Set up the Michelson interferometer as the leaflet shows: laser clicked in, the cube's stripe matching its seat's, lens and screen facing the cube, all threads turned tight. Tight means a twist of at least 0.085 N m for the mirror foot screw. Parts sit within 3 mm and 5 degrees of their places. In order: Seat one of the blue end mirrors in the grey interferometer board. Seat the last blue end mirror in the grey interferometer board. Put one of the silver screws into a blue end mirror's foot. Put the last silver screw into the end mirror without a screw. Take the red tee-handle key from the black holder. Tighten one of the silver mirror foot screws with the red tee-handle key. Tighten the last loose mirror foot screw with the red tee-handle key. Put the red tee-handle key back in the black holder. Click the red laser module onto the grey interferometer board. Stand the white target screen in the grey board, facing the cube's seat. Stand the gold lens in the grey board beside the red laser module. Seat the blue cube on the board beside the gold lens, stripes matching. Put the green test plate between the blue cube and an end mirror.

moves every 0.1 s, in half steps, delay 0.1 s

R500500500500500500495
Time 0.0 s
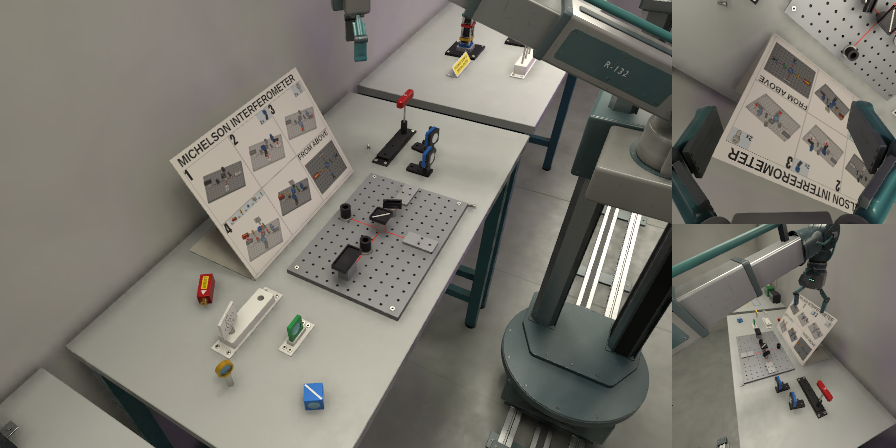C543 R500618506499600498515499401096e523570500

R511514505504484505500
R529534515507458514489
R549558524513432521500
R565572532519412522489
R573582535524400521500
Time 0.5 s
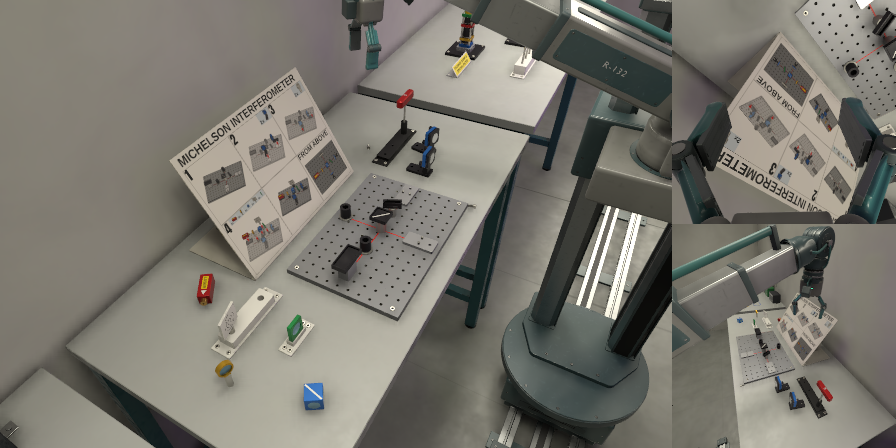C543 R505624508491600502540505408084e530575500

R576588537529394517493
R579592537532390510500
R581594538532390502495
R582594539531388494500
R585594538528388487497
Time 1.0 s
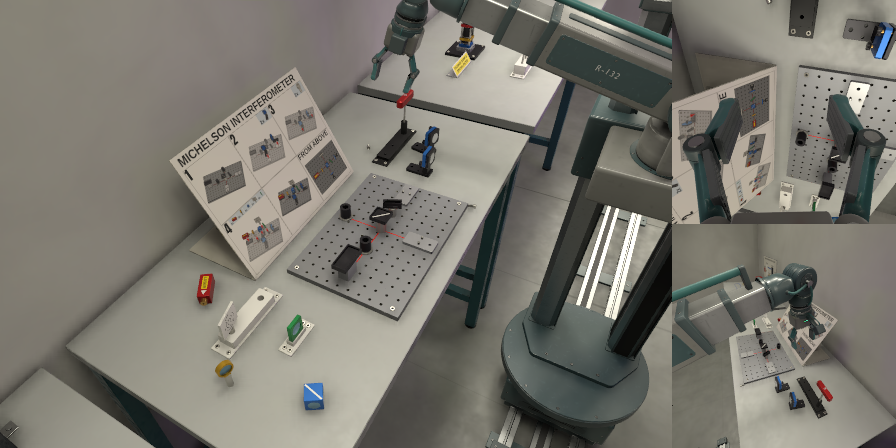C543 R522643516477597509591525467069e555593501

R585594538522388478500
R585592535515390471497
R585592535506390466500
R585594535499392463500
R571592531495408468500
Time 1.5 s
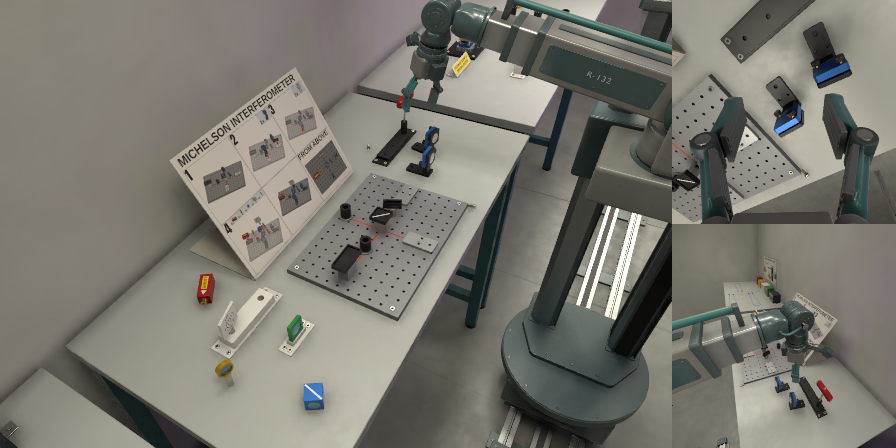C543 R540663524488599506588508547063e568610508

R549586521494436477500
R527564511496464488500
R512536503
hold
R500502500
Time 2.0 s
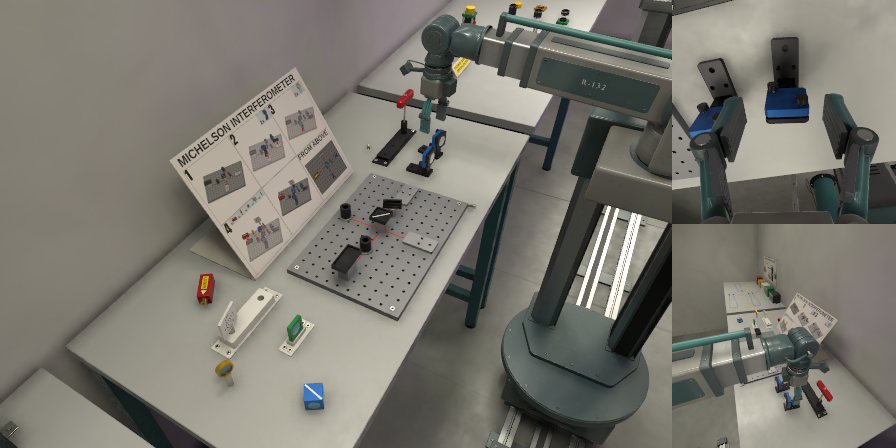C543 R549678528500600500565500576063e570622514

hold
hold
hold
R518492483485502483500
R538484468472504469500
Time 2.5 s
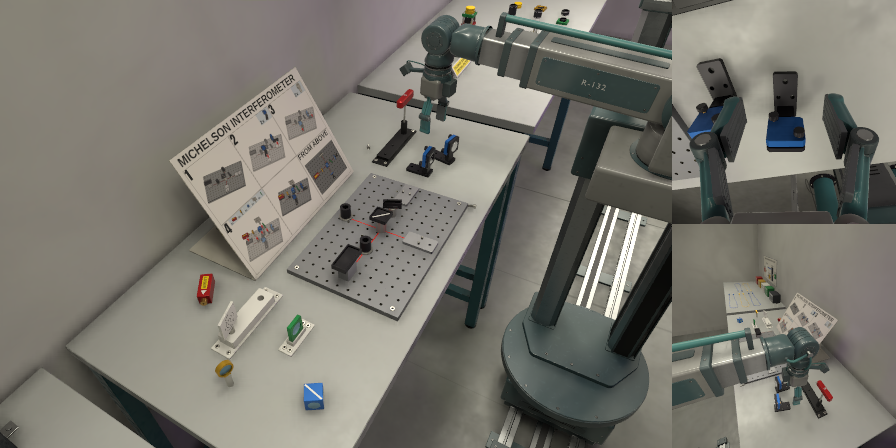C543 R549678528500600500565500576063e570622514

R545488463467504463500
R542500466472504467500
R527506477481502478500
hold
hold
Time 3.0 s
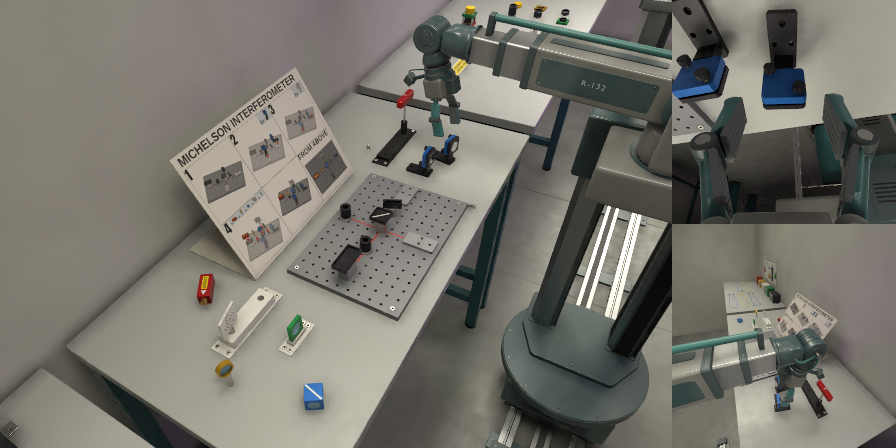C543 R557677521522596481567500574063e565624518

hold
hold
R507518493
R513536487
R516550484
R512554489
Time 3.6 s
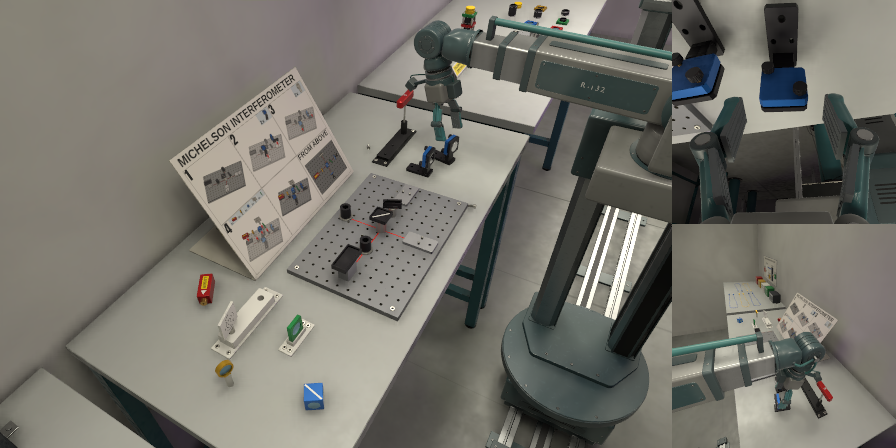C543 R558680520522596480567500574062e566626518

R507548493
R506540494
hold
R501510498
R500502500
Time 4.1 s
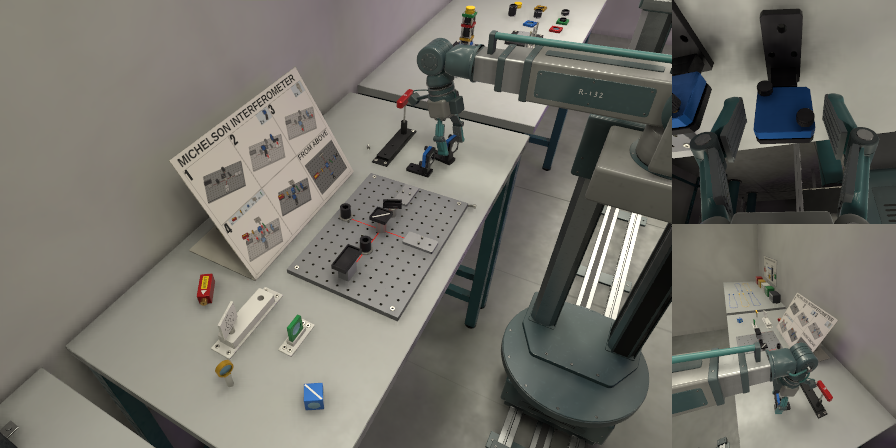C543 R560689518522596480567500574063e568633516

hold
hold
R500500500500500500467
hold
hold
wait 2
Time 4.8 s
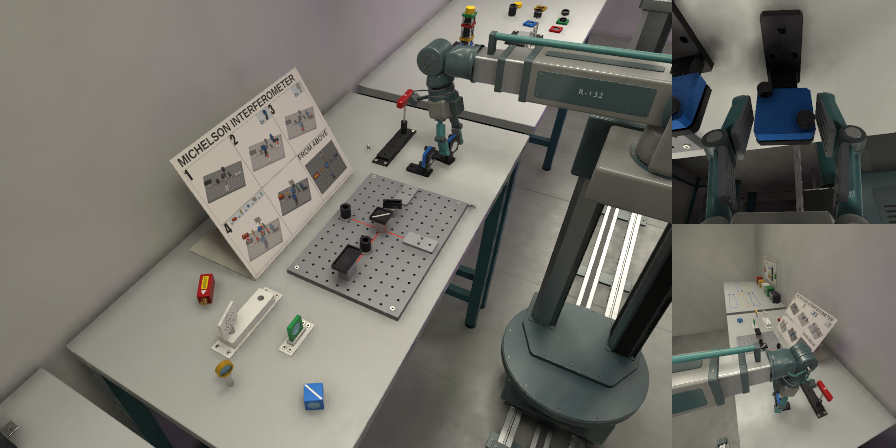C543 R560689518522596480567500574045e568634516

hold
hold
hold
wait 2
R500466500502500504500
R498432499503498507500
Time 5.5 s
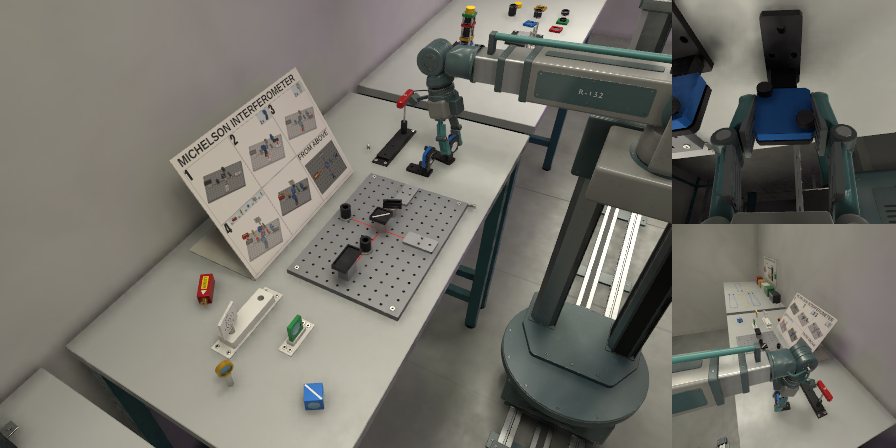C543 R560689518522596480567500574041e568633516

R493400493505490511500
R485388483506478516500
R470396465507456522500
R460410449509434530500
R448440434510414531500
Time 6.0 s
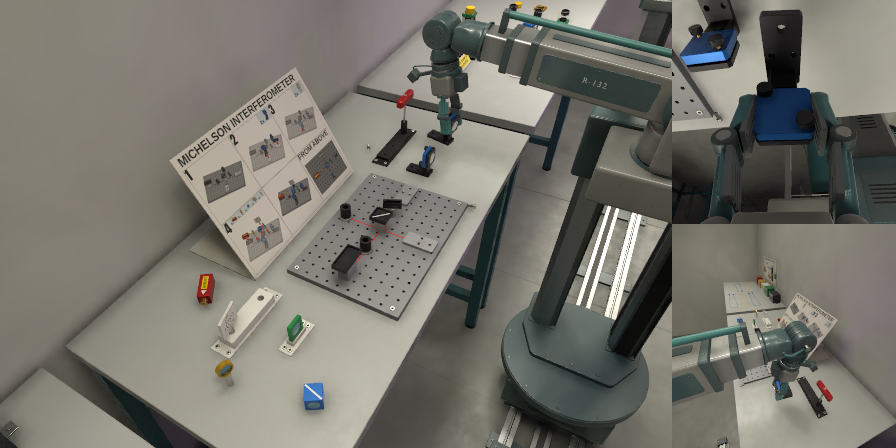C543 R557670516515598486558503581041e570617511

R443464428512404532500
R438488424513400531500
R437502421514398529500
R438512420516396526500
R442516418519394522500
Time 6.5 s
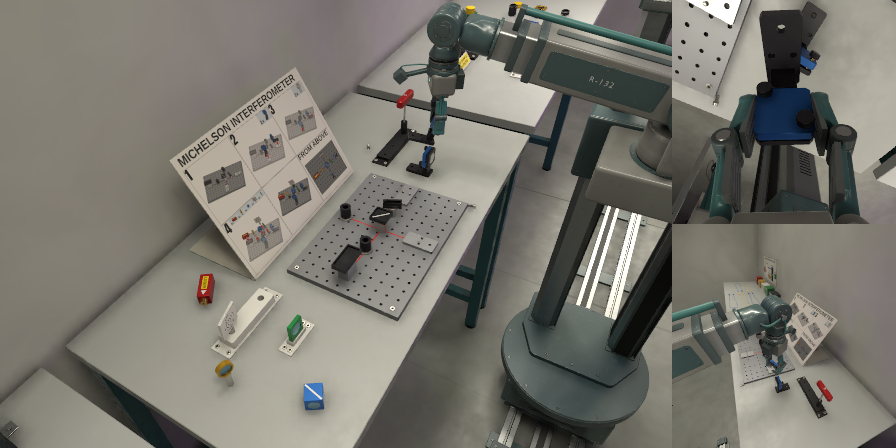C543 R544663499495600500485499599041e569611488

R448518416521392519500
R452518414522392515500
R457518413525392510500
R462518414525394505500
R468518411528394502500
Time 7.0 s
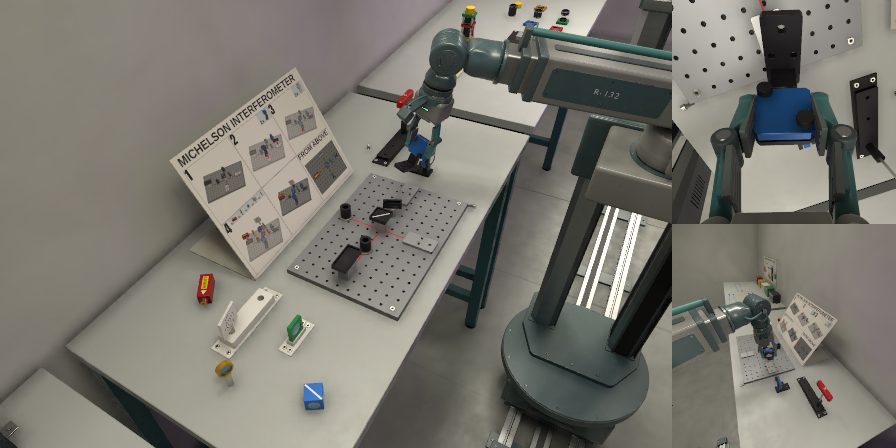C543 R533667481481598507420480557041e568615471

R474516410527394499500
R481516410529394496500
R487516409529394493500
R489518408531394490500
R489516408531394490500
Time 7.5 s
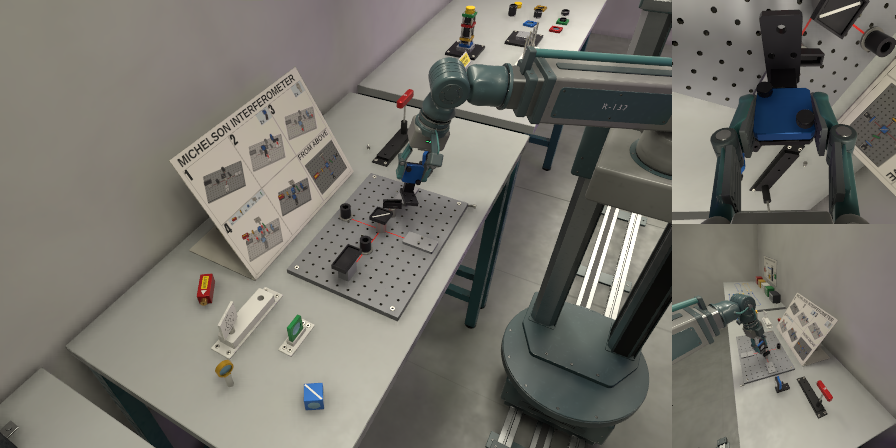C543 R528670464476597511403478487041e566618458

R491518410532396488500
R491522414529400489500
R494536431524420490500
R495546453516446494500
R498538477508472496500
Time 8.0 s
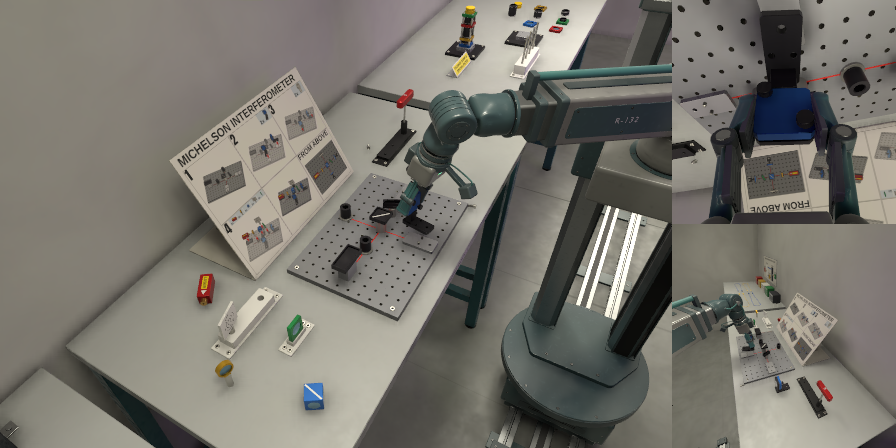C543 R526675445475596515438496422041e565622441

hold
R501504498500496500500
hold
hold
hold
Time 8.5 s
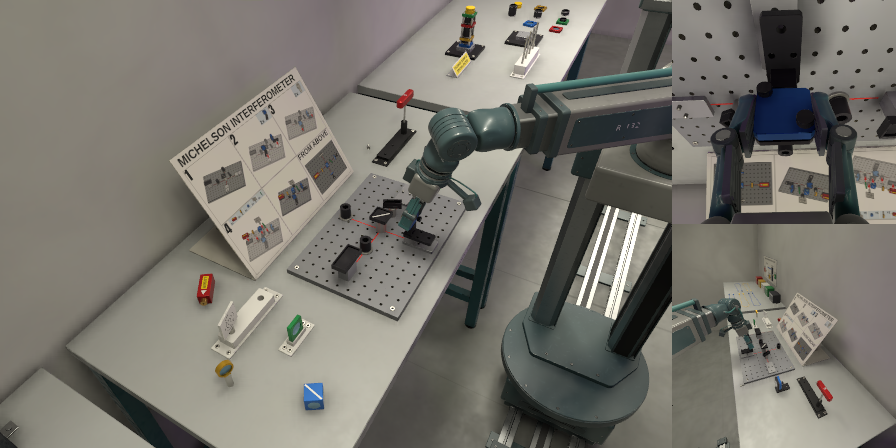C543 R526680442474596515448500414041e565626438

R502500501
R505502503500498500500
R507506504
R505510503
R503512502
R500512500
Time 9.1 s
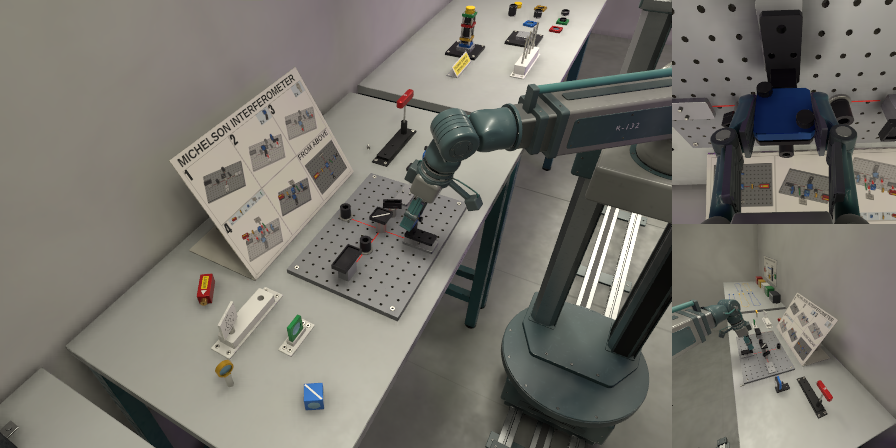C543 R527681443474596515449500414041e566627439

R500512500
R500514500
R500514500
hold
R500504500
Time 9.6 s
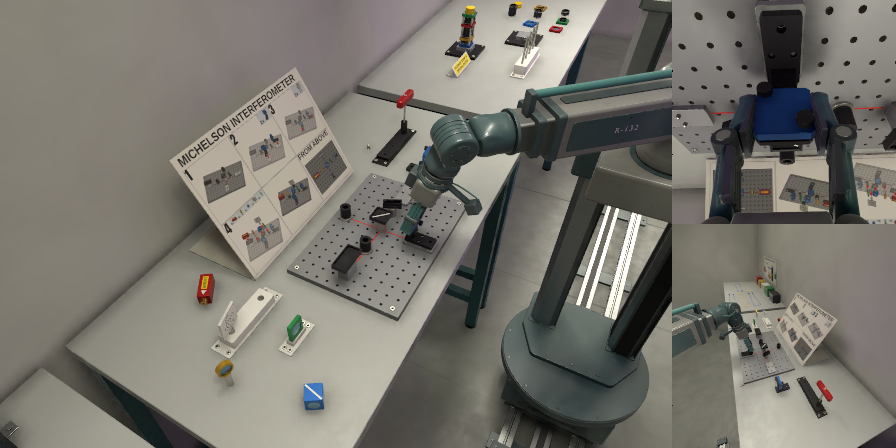C543 R527684443474595515449500414041e566629439

hold
hold
R500500500
hold
hold
hold
R500500500500500500514
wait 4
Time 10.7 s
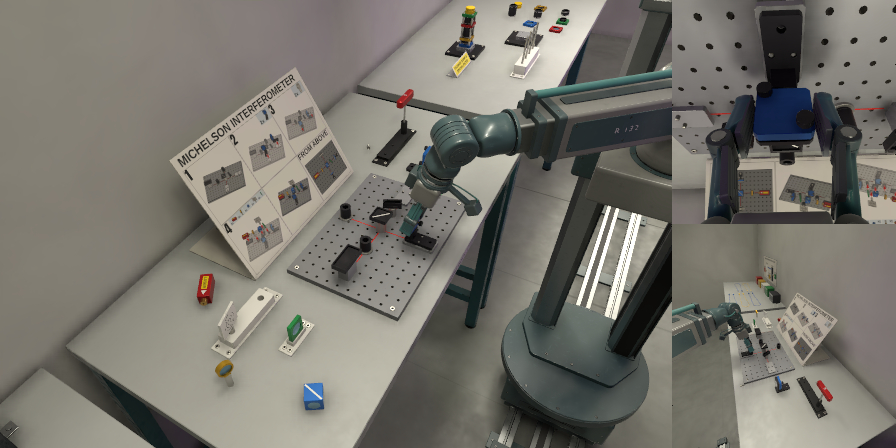C543 R527684443474595515449500414052e566629439

hold
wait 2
R500482500
R500464500
R496446502
R492438504
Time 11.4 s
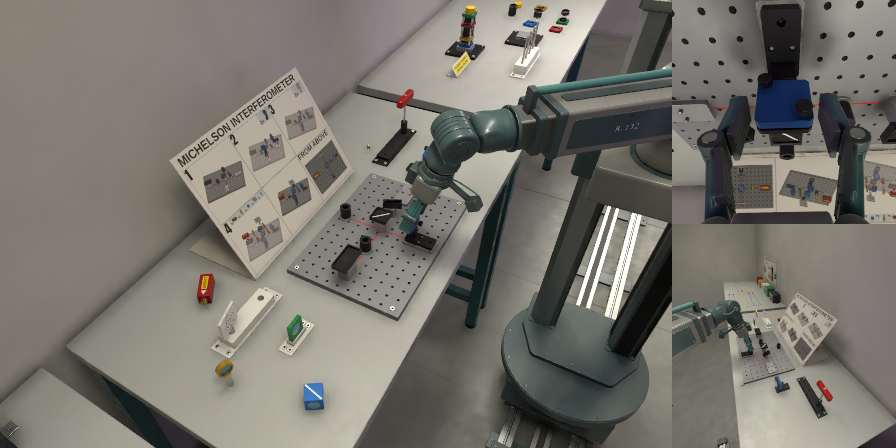C543 R527680443474595515449500414056e566627439

R489424505490498500500
R489414502479496503500
R499414497473494504500
R510428492472492505500
R511454491481494504500
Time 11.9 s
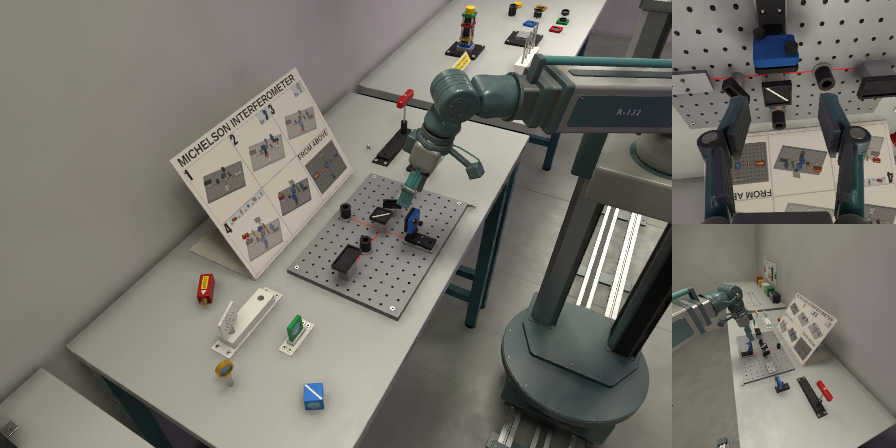C543 R525664443473596504451489413056e565614444

R507478493
hold
hold
R500500500
hold
B497500500
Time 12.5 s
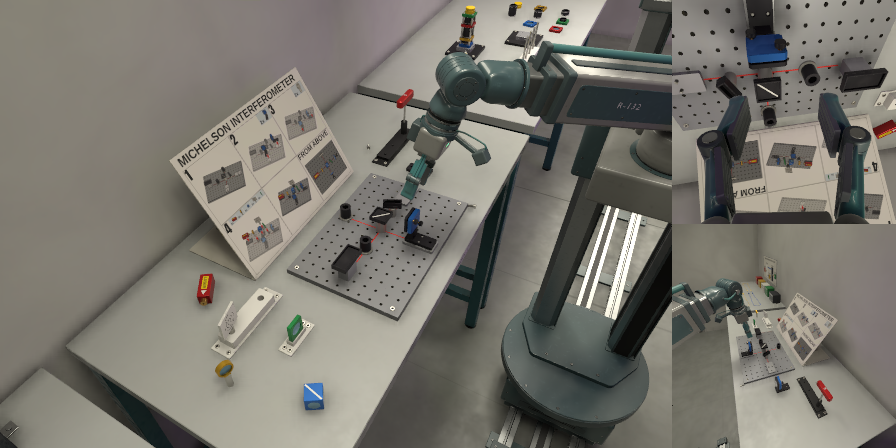C543 R527659442471596497453483413056e567610447

B487500500
B473500500
B459500500
B448500501
B441500501
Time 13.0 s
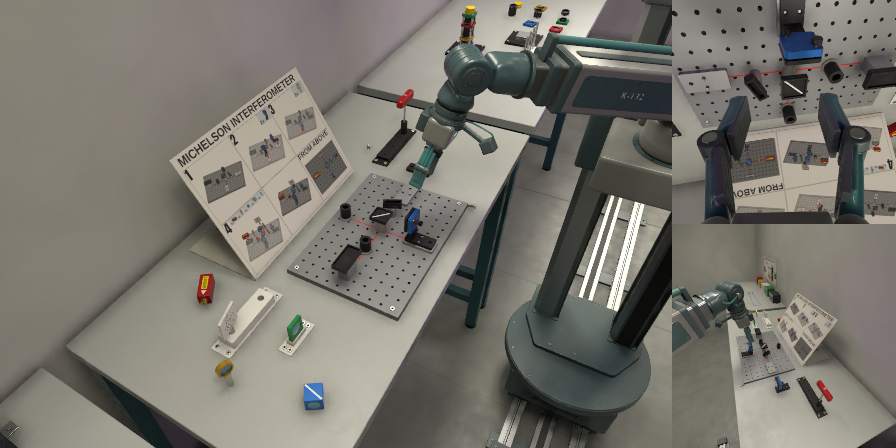C543 R535660455472596497453483413056e575610460

B437500501
B438500500
B442500500
B450500500
B460500501
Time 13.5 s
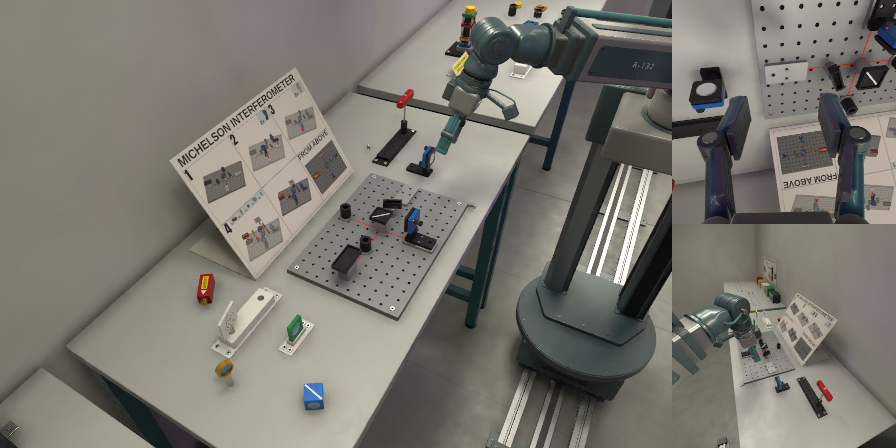C543 R550659480471596497453483413056e589610482

B473500501
B488500500
hold
hold
hold
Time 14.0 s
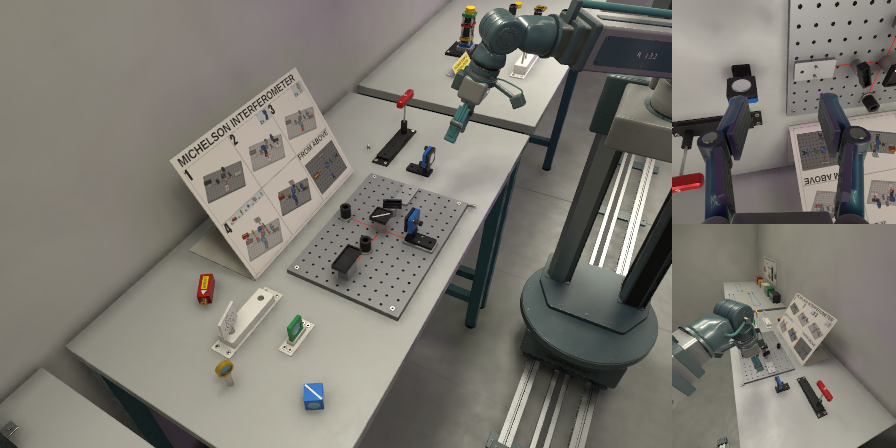C543 R554660488471596497453483413056e595610493

hold
hold
hold
R488518525508504498503
R477538552517508497506
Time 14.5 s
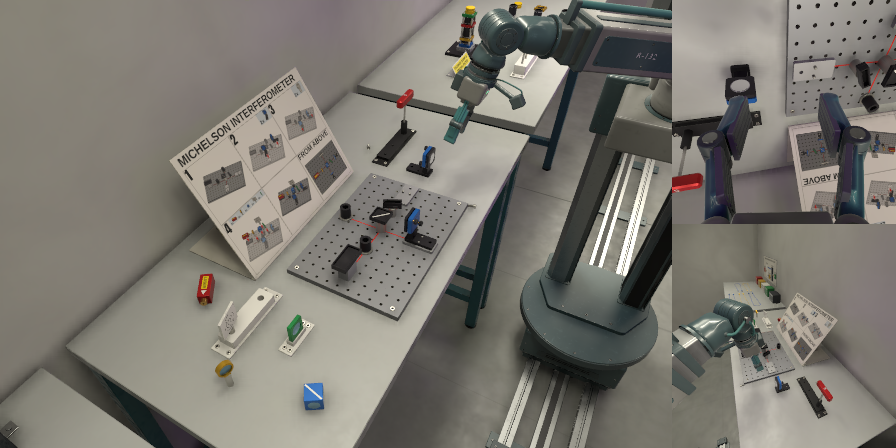C543 R554660489472596498453484413056e594610493

R462560578525510495500
R458572587528510495500
R464574572522508496500
R475568548
R487546523
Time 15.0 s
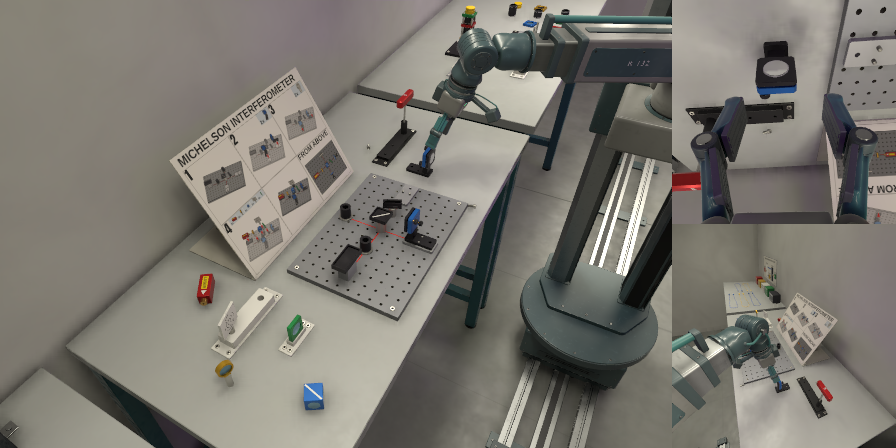C543 R546674504475596514447499415062e585621497

hold
hold
hold
hold
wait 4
R496518502
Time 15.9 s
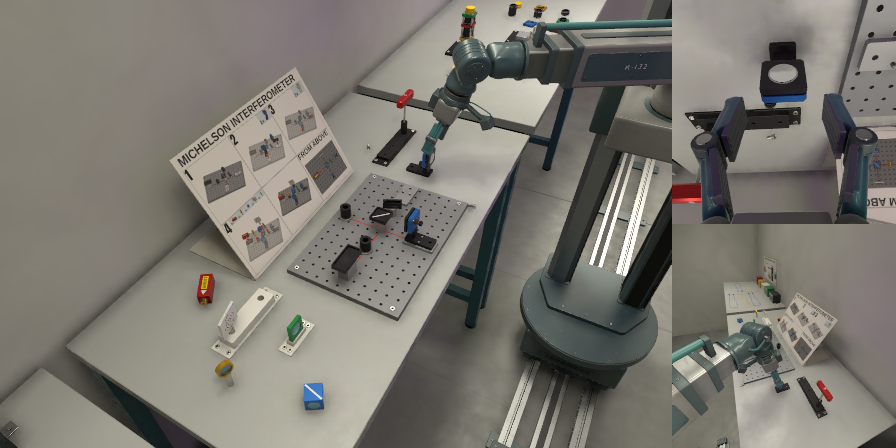C543 R546677505475596515447500415062e585624498

R493536503503500499500
R489552505
R489554505
R492548504500498500500
R495536504
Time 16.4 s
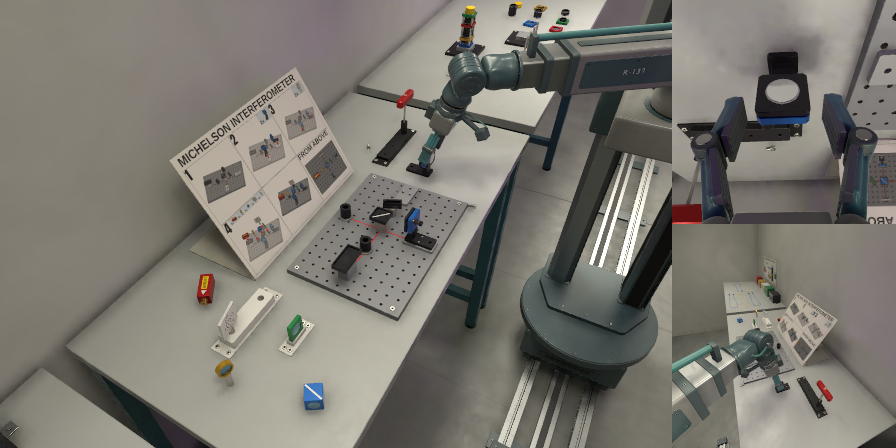C543 R544685506475596516447501415062e583630498

R496522502
hold
hold
hold
R500500500500500500468
hold
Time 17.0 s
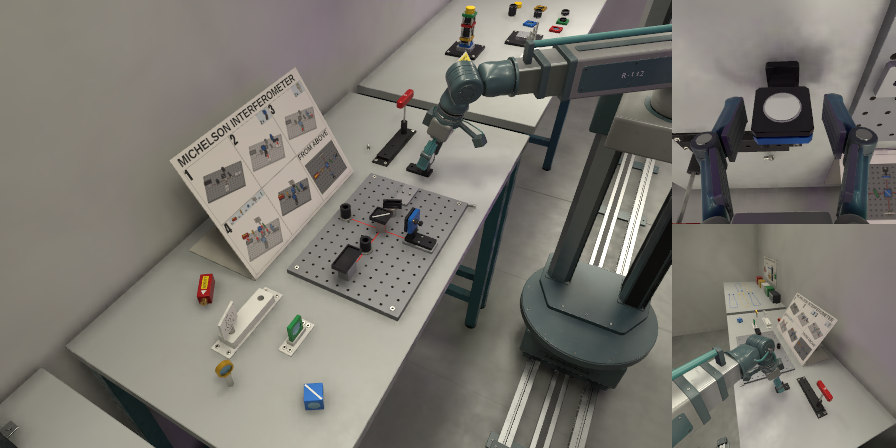C543 R544689506475596516448500415062e583634498

hold
hold
hold
hold
hold
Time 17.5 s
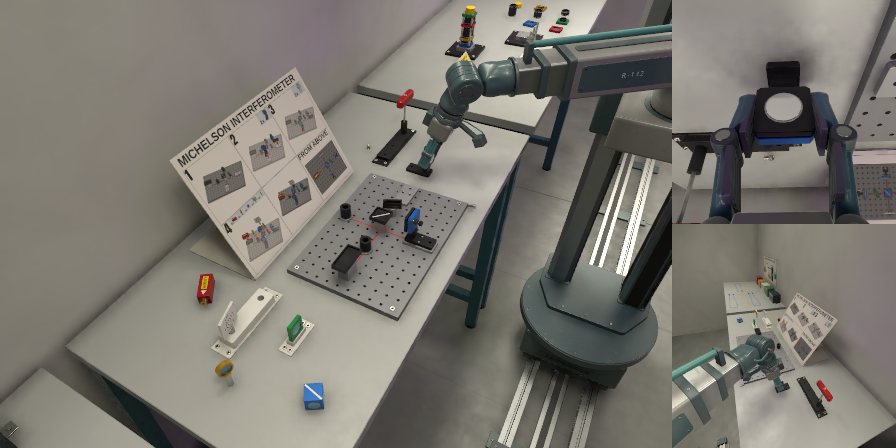C543 R544689506475596516448500415042e583634498

hold
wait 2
R495468489497514501500
R487440479494530498500
R473436458489560495500
R463452441487586491500
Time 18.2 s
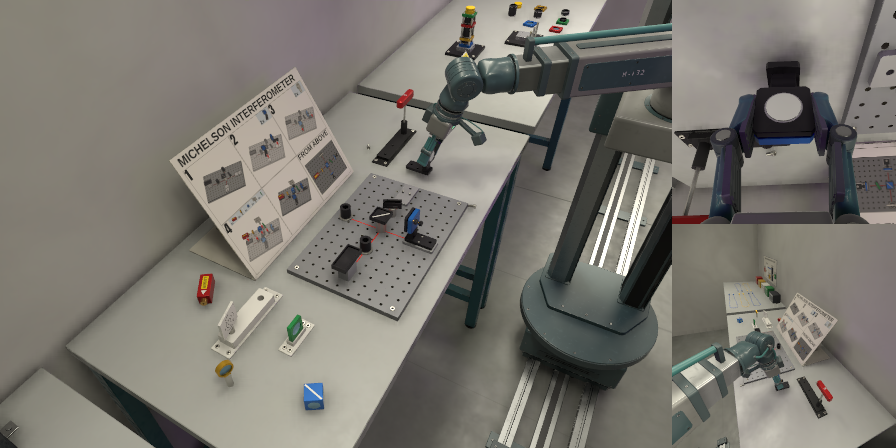C543 R542683504477596516439499421041e579627495

R454472428487604491500
R452478424491612492500
R453482423497614493500
R454482425504614493500
R454482425511612495500
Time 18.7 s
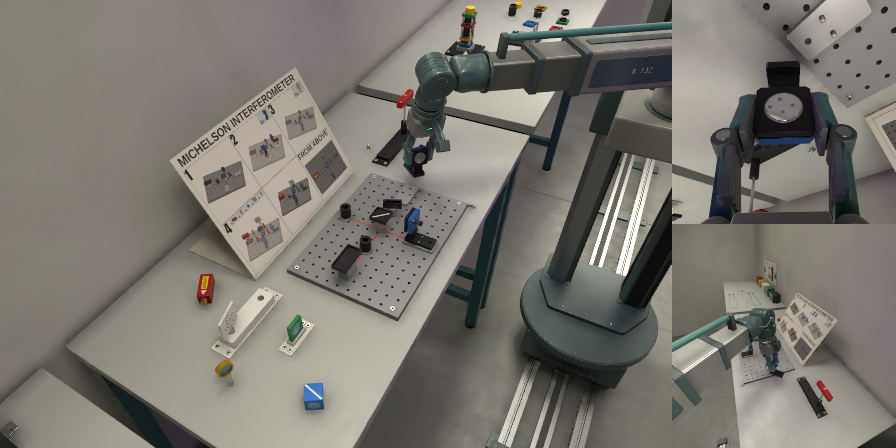C543 R533677489497598520401500485041e557622480

R456486429515608496500
R466508443514588497500
R476528460511562498500
R487530479506534499500
hold
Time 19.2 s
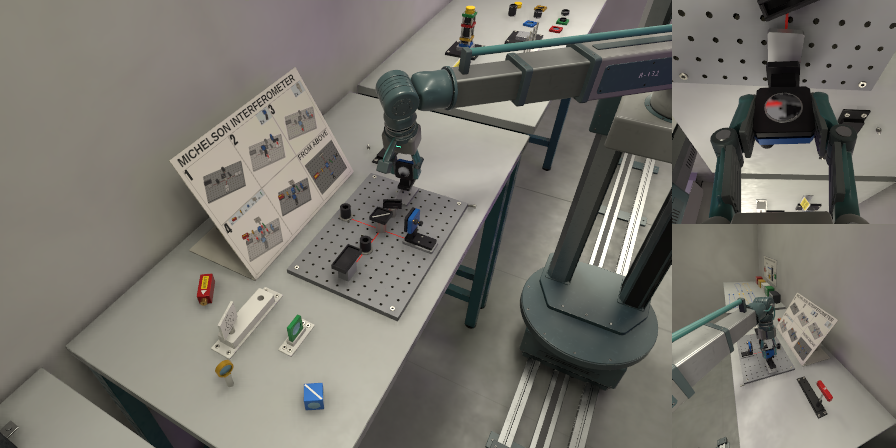C543 R526677477514596525411501546041e542624469

hold
R500500500
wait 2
R500502500
R500506500502498501500
R500510500
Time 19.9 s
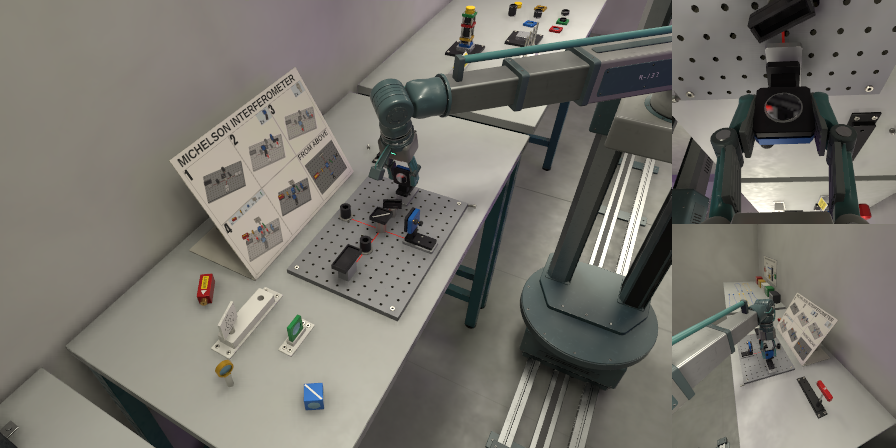C543 R525680476516596525414501552041e540626468

R500512500
R500514500
R500514500
R500514500
R500514500
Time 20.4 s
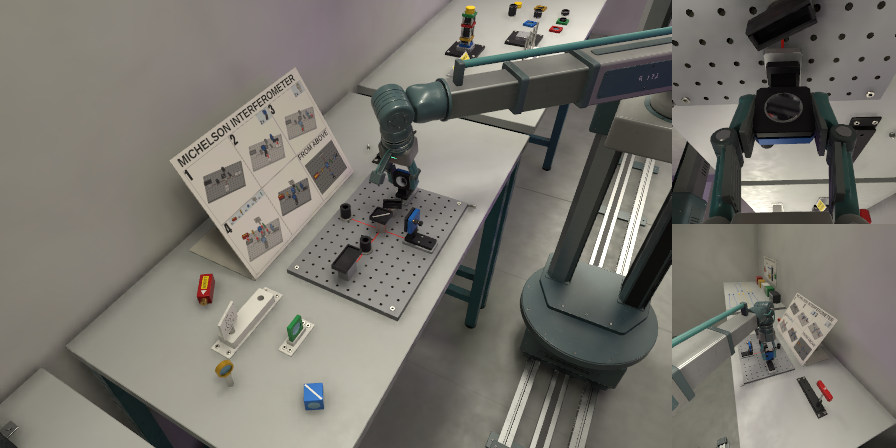C543 R525682476515596525414500551041e541628467

R500512500
hold
hold
R500500500
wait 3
R500500500500500500514
